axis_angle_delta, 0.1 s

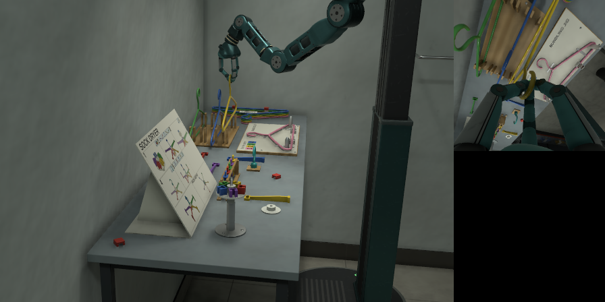R 520 -316 1110, -10 0 -99, -99 4 10, 0, tips 0 -8 152, 6 4 153, -6 4 153. Base. Camera 278 2037 1528, 10 -95 -30, -99 -11 1

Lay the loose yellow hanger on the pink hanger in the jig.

position: -0.8 0.0 2.0; rotation: 0.09 1.00 0.00 2.6; gripper: 0.0; thumb: 0.0 0.9 -0.4; index: -1.1 -0.6 -0.7; middle: 1.1 -0.7 -0.7
base: 0.0 0.0 0.0
